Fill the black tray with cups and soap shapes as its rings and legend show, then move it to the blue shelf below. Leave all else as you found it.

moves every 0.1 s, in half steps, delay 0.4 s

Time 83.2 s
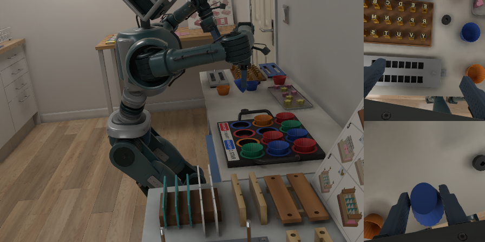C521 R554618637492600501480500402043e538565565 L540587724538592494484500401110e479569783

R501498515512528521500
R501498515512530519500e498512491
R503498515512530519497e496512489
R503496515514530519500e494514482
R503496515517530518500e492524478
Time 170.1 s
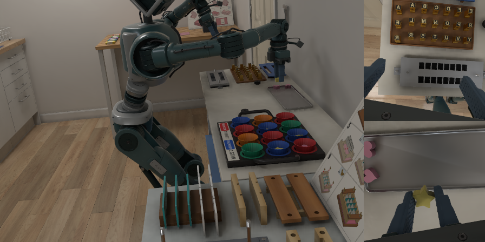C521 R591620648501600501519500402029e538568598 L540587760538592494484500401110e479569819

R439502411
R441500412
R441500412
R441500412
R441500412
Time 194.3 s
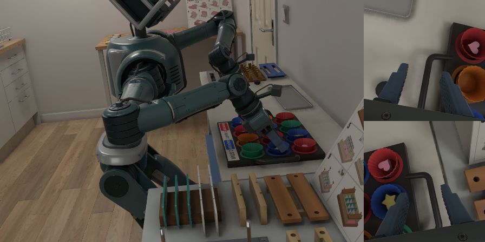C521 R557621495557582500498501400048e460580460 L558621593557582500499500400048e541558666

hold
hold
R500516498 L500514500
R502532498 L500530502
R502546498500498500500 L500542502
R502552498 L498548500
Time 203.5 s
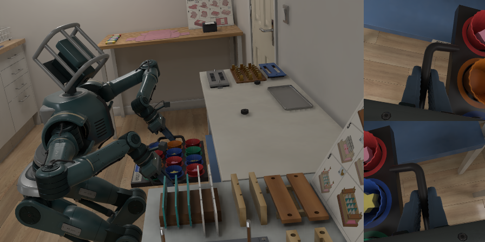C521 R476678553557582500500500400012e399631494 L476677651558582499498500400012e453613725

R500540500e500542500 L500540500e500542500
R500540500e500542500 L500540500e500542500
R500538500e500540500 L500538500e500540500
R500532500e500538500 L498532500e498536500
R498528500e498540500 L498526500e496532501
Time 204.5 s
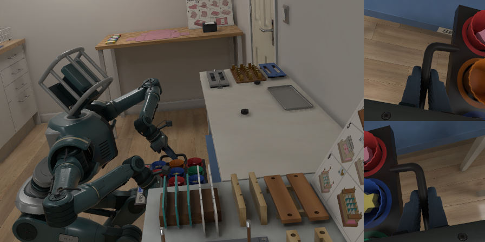C521 R476700553557582500500500400012e399653494 L476698651558582499499500400012e453636725

hold
R520504504 L520506504
R542510507 L541512509
R563518511 L561518511
R575520514 L575520514
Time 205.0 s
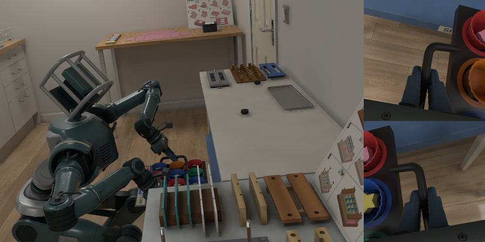C521 R476701553557582500500500400012e399656494 L477700651558582499498500400012e453637725

R583522515 L583522515
R585520516e574498528 L585522516
R587518516e571498529 L587520514
R587516516e570500535 L587518514
R587514516e566502536 L587516514
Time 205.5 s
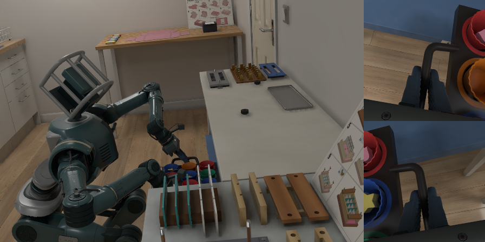C521 R491706555556583500500500400012e411655496 L491704654557582499498500400012e452641727

R588512517e563502540 L587514514
R588508517 L589510515
R588506517 L589508515
R588504517 L589506515
R590502517502500498500 L589504515
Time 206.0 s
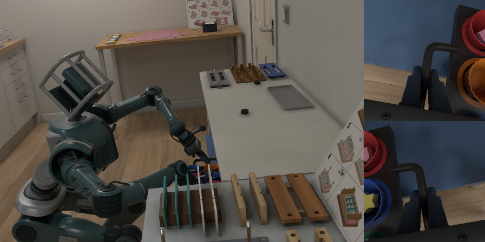C521 R515711560556583500500499400012e431656505 L515710658557582499498500400012e454646726

R590500517 L589502515
R588502517 L589502515
R585508516 L585508514
R579516515 L577516512
R557522510 L556524508
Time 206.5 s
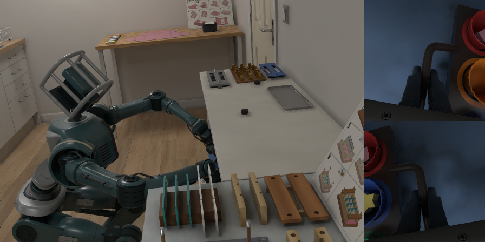C521 R539714564556583500500500400012e447658519 L539713663557582499498500400012e458650719

R532526505 L530528502
R512516501 L513516499
hold
R500494500 L498496498500500498500
L498496498
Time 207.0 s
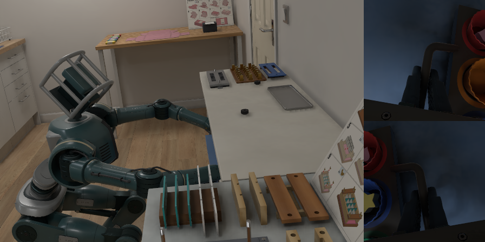C521 R558720568557582500501500400012e459662537 L558718667557582499498499400012e463657707

hold
hold
R500500500 L500500498
R500504500 L500504498
R500508502 L498508500
R500506502 L498506500
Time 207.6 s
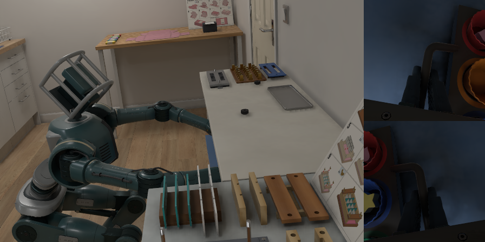C521 R559721568557582500501500400012e459663539 L559720667557582499499499400012e464659705

R498506502 L500506498
R498506500 L500506498
R500508502 L498506500
R500508502 L498506500
R498510502 L498508500
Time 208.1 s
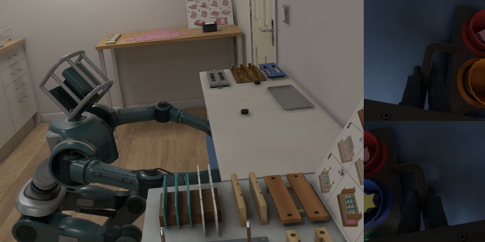C521 R559723568557582500501500400012e460664539 L559722667557582499499499400012e464660704

R500498500 L500498500
hold
hold
hold
hold
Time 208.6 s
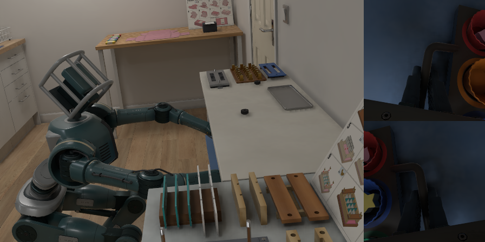C521 R559724568558582500501500400012e460665540 L559723667558582499499499400012e464661704

hold
R498500502500502502536 L500500500500500500536
hold
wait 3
L500500500
hold
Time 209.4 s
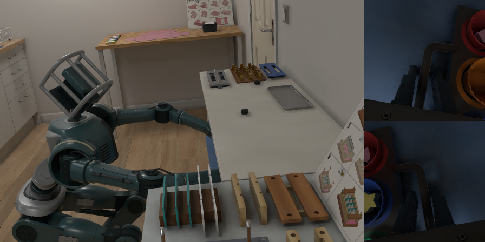C521 R559724568557582500500500400026e460665540 L559723666558581499499499400028e464661704

hold
R496488499 L496488499
R490464500 L490464500
R478448499 L477448501
R461446500 L459448502
R437458499 L436458501
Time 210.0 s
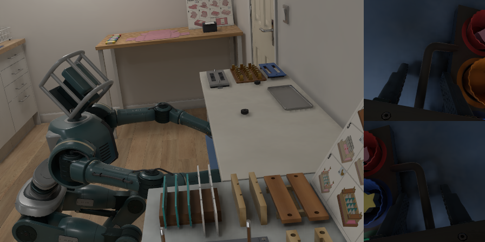C521 R559724568557582500500500400048e460665540 L559723666558582499499499400048e464661704

R412468500 L414470500
R398480499 L400480501500500502500
R394486500 L394486500
R391490502 L392490500
R391490502 L389492501
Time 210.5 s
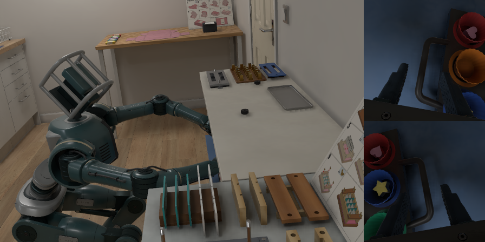C521 R550713568557582500500500400048e455658530 L550711666558581499499500400048e461652714

R394490500 L391490502
R394490500 L394490500
R405492502 L406492501
R426494501 L426494501e482488519
R453496500 L453498500
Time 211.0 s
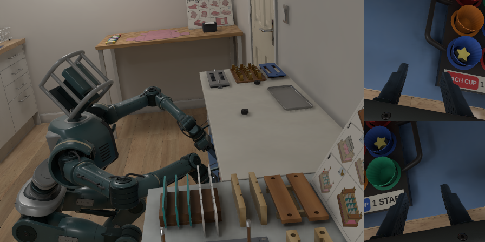C521 R522708568557582500500500400048e441655513 L522707667558581499499500400048e451647730

R480498500 L480498500
hold
hold
hold
hold
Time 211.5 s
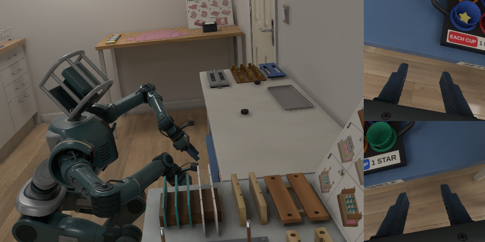C521 R500706568557582500500500400048e429655504 L500705667558581499499499400048e445644737

hold
hold
hold
hold
hold
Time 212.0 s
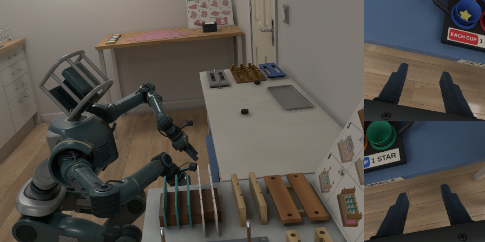C521 R499706568557582500500500400048e429655504 L499705667558582499499500400048e445644737

hold
hold
hold
hold
hold
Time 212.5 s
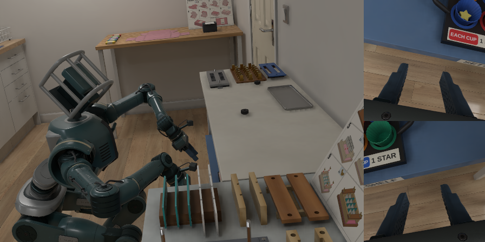C521 R499706568557582500500500400048e429655504 L499705667558582499499500400048e445644737

done
